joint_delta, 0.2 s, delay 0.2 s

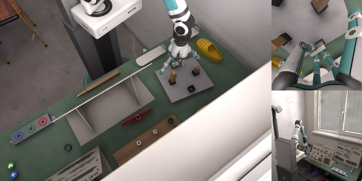R joints -17 28 119 0 30 -141, 504 134 56, 4 1 -100, -93 37 -4, 11, tips 0 -15 147, 107 -34 134, 8 11 147, -7 11 146, -106 -34 135. Torso joints 684. Camera 800 -388 867, -36 28 -89, 68 73 -5

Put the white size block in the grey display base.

R499488502500511501496t500503499i500500500m499499500r500499499l500500500
